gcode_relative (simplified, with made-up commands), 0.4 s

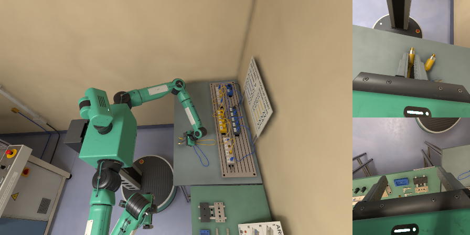R 298 -387 372, 0 0 -100, 0 100 0, 110. L 417 125 18, -70 -1 -71, -1 100 0, 13. Base. Camera 527 -484 1298, -10 55 -83, 99 0 -12

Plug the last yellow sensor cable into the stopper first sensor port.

T2 G91 G1 X2.6 Y0.1 Z23.1 A0.2 B-1.5 C0.0 S0.4
